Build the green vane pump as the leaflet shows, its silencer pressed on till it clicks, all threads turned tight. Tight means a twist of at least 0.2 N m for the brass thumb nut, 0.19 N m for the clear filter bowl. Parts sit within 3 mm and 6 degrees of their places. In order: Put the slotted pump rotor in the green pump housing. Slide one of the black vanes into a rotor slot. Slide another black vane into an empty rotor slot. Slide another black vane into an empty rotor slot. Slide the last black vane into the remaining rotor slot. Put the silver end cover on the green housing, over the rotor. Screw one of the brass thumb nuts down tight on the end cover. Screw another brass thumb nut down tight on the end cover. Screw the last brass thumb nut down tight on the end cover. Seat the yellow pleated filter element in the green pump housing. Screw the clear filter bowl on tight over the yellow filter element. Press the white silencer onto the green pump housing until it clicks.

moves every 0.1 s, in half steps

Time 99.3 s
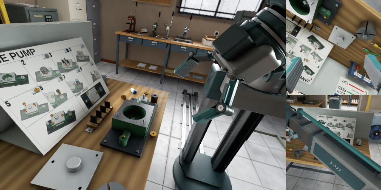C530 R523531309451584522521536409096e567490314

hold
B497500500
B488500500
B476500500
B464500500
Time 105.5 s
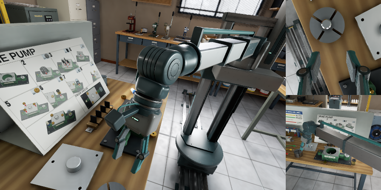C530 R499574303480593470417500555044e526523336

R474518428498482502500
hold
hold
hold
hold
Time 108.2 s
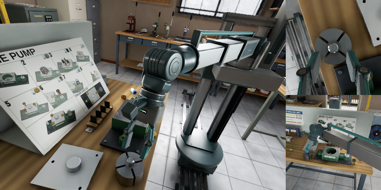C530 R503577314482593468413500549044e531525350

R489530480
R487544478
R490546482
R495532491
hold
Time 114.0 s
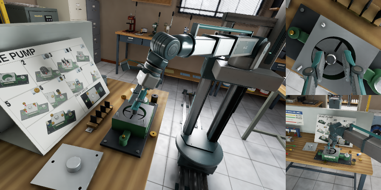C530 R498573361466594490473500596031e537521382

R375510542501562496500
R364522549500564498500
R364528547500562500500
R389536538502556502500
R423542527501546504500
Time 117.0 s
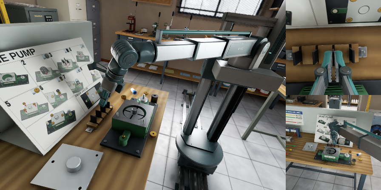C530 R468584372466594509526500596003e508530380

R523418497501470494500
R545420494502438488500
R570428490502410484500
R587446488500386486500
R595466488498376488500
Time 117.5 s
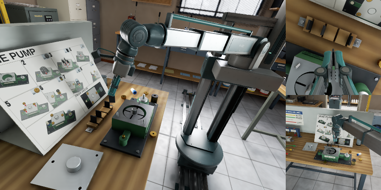C530 R478569370473596495478499597003e514516385

R601480488495370495500
R605488487492368499500
R607492487489368506500
R601496488488378510500
R578508491488408510500
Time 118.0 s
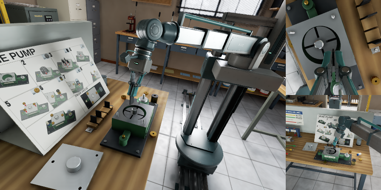C530 R498567368486595471412501548003e526514396

R551520493493442507500
R525520496
R510514497498488502500
hold
hold
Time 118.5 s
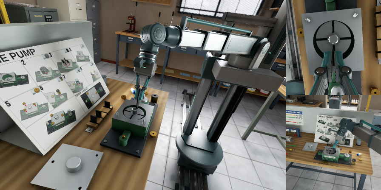C530 R503569368489594466405500531003e531517399

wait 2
R498508502
R498518502
R498534502
R500544500
R500550500
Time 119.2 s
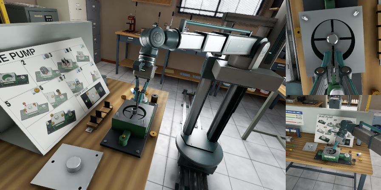C530 R503573368489594466405500531003e530521400

R502548500
R500534500
hold
R500508500
hold
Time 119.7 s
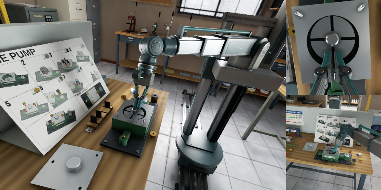C530 R503580368489594466405500531003e530526400

hold
hold
R500500500502500500510
R500500500502500500509
hold
R500500500500500500500
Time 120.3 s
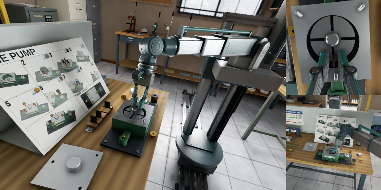C530 R503580368489594467405500531015e530526399

hold
hold
R496488499500502500500
R488466498500504498500
R470456498503526496505
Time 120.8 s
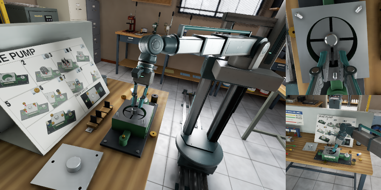C530 R502577368489594467405500532015e530525399

R444464494507560491500
R421480490512592490500
R403492488511612492500
R397500487511620496500
R402504490508624499500
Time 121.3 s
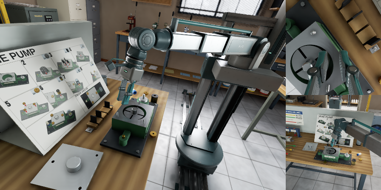C530 R488574366480596481435501576020e521520390

R405512488505622505500
R405524488503618510500
R407532488500608514500
R417538490498598516500
R436534493498576514500
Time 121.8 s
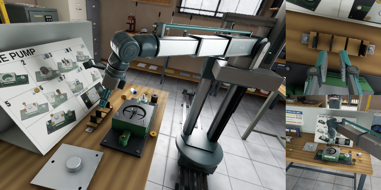C530 R469579364468595505511499599020e508524376

R462524495499548510500
R482512497499524506500
hold
hold
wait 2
R500512500
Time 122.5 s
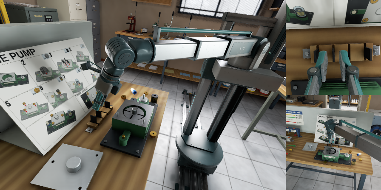C530 R465581363466594509527500596020e505528372

R500524500
R500534500
R500534500
R500524500
hold
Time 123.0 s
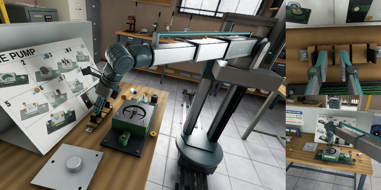C530 R465586363466594509526500596020e505532372

hold
R500502500500500500480
hold
hold
hold
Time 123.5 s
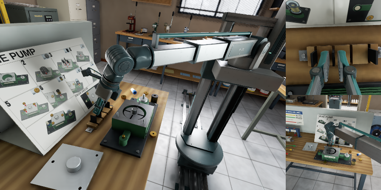C530 R465587363466594509526500596008e505533372

hold
hold
hold
hold
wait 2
R500474500
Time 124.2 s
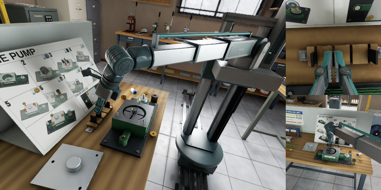C530 R465587363466594509526500596003e505533372

R502446500
R508416499
R522404499500502500500
R565414495500504500500
R610436494500506500500
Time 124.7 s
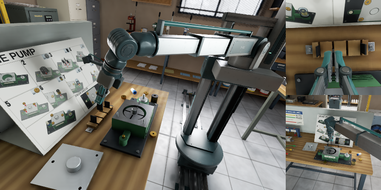C530 R468573363466594509527500596003e508521372

R638456494500506500500
R640472494500506500500
R610492496
R575508497
R539516498
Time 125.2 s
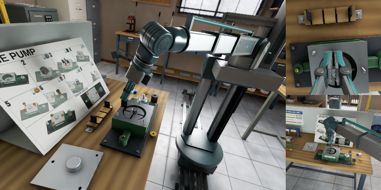C530 R490568362466594510530500595003e530516372

hold
hold
hold
hold
R500508500500502500500
R502518498
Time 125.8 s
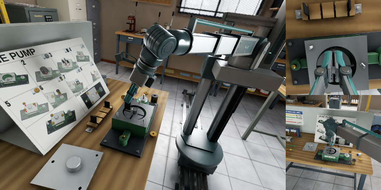C530 R493570362467594510530500595003e532518372

R500534498
R500544498
R500550500
R500548500
R500534500
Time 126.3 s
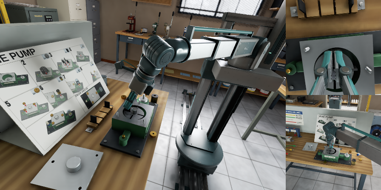C530 R494577362467594511531500595003e532524371

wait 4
R500500500500500500510
R500500500500500500509
hold
hold
hold
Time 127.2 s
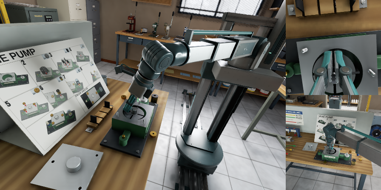C530 R493580362467594511531500595003e532526371

hold
hold
hold
R500496500
R495480505
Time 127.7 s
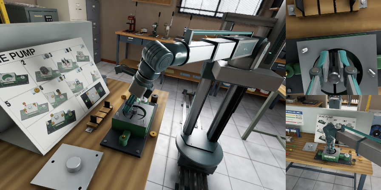C530 R493580362467594511531500595015e532526371

R484464514500498500505
R454474538
R424496562500496500500
R401518581500494500500
R395528586500492500500
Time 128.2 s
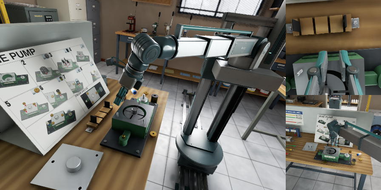C530 R482577371467594510529500596020e524524378

R406528577
R424524564
R452516541
hold
R491502509
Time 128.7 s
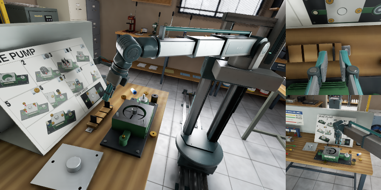C530 R470581380467594509527500596020e511527388

hold
hold
R500500500500498500500
hold
hold
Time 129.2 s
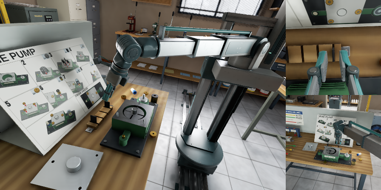C530 R470581381466594509526500597020e511528388

hold
R500512500
R500522498
R500532498
R500534498
R500526500
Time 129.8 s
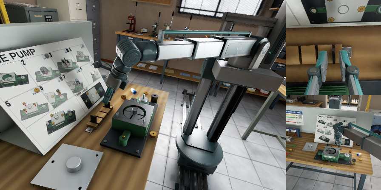C530 R470585380466594509526500597020e511531388

hold
hold
R500500500500500500480
hold
hold
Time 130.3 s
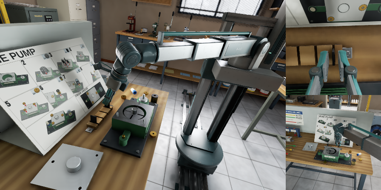C530 R470587380466594509526500597011e511532388

hold
hold
hold
hold
hold
R500476500
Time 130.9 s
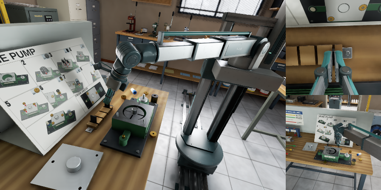C530 R470587380466594509526500597003e511532388

R500452500
R500422500
R504406499
R518394488500502500500
R540390475
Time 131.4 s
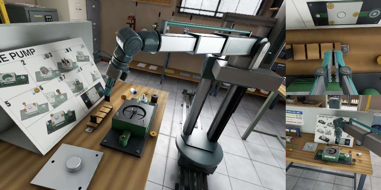C530 R470575380466594509526500597003e511521388

R574408452500504500500
R605432434
R625454421500504500500
R633464416500504500500
R636472415500504500500
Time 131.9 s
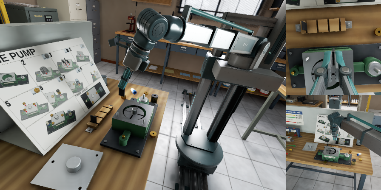C530 R489559369466594510528500596003e528509378

R629486418500504500500
R600520438
R562556461500504500500
R529572482
R509568493
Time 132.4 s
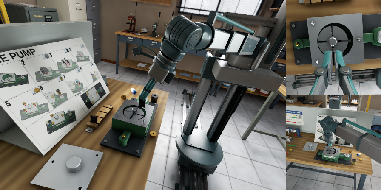C530 R507564358466594511531500595003e545513368

R504544499
R502524500
hold
hold
hold
hold
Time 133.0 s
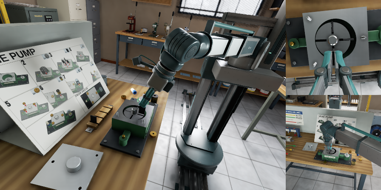C530 R508569357467594511531500595003e545517368

R500506500
R500514498
R500522498
R500528498
R500536500500500498500
